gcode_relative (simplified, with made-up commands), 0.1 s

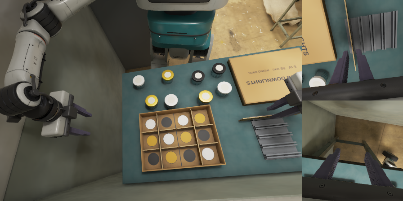R 578 -281 938, 0 0 -100, -95 -30 0, 63. L 403 381 903, 0 0 -100, 95 30 0, 20. Base. Camera 619 59 1425, -33 -21 -92, -21 97 -14

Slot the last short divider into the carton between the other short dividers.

T2 G91 G1 X-1.6 Y4.3 Z0.0
